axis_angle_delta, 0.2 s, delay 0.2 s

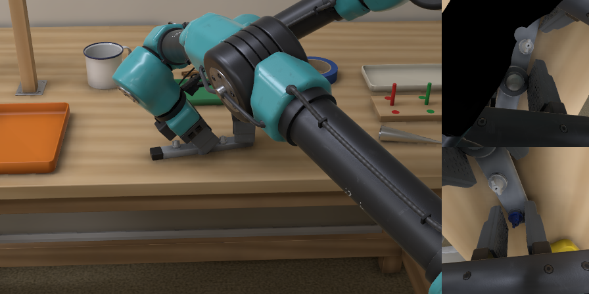R 751 -15 31, -1 0 -100, 83 -55 0, 22. L 785 54 28, -17 -60 -78, -96 27 0, 33. Camera -192 767 746, 68 -52 -52, -61 -79 0

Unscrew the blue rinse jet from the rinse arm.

right position: 0.0 0.0 0.0; rotation: -0.01 -0.01 -1.00 47.9
left position: 0.0 0.0 0.0; gripper: 0.0
